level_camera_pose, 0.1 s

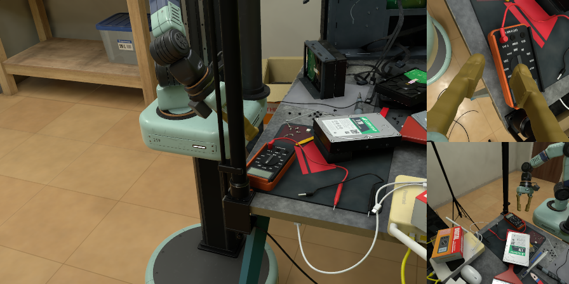R 23 459 782, 55 83 9, 48 -22 -85, 30. Camera 541, -4 53 85, 100 8 0
R506615445555583509548478415030

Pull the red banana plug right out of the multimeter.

R510615446537592511564483425014
